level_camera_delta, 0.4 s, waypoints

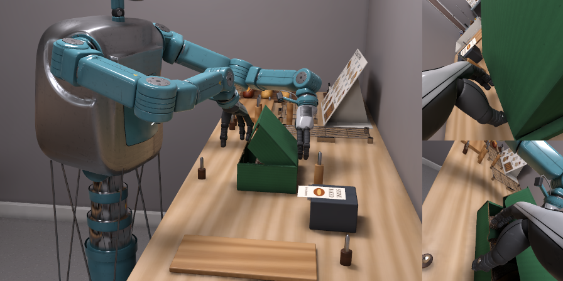R 69 475 1631, -4 100 0, 63 2 77, 86, tips 15 -3 124, 21 96 125, 2 99 125. L 275 519 1656, 0 100 0, 10 0 100, 63, tips 14 -9 125, 21 -87 125, 4 -87 125. Base. Camera 593, 0 28 96, 100 0 0

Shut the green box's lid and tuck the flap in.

R439462513502501508499t500500500m502497500 L499500500500501500504t501502500i501498500m500499500 B500500500
